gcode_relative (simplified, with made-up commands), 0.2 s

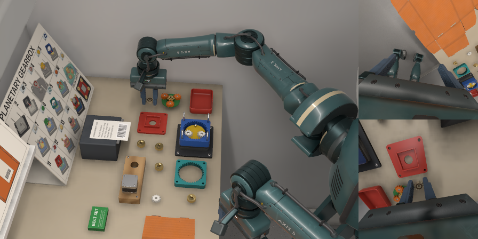R 259 -724 52, 0 1 -100, 80 -60 -1, 25. L 410 -73 247, 0 0 -100, 0 -100 0, 110. Base. Camera 877 372 1268, -39 -58 -72, -84 54 2

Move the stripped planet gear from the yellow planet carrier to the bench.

T1 G91 G1 X6.9 Y-20.7 Z-21.9 A0.0 B0.0 C0.0 S12.9
